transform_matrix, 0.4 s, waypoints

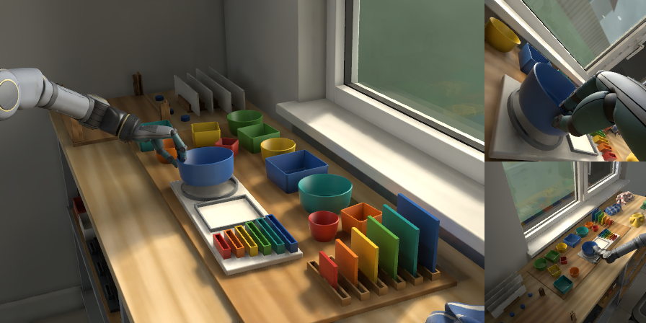R 568 351 91, 41 -19 -89, 81 -37 45, 0, tips 11 32 104, 15 42 105, 3 45 105. Base. Camera 345 -961 651, 25 88 -39, 96 -29 -4
matrix: 0.419 0.810 0.412 0.568 0.908 -0.373 -0.190 0.351 0.000 0.453 -0.891 0.091; gripper: 0.000; thumb: 0.011 0.032 0.104; index: 0.015 0.042 0.105; middle: 0.003 0.045 0.105
base: 0.000 0.000 0.000

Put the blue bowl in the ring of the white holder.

matrix: 0.416 0.814 0.405 0.570 0.908 -0.397 -0.135 0.344 0.051 0.424 -0.904 0.087; thumb: 0.015 0.050 0.098; index: 0.017 0.031 0.101; middle: 0.003 0.040 0.102
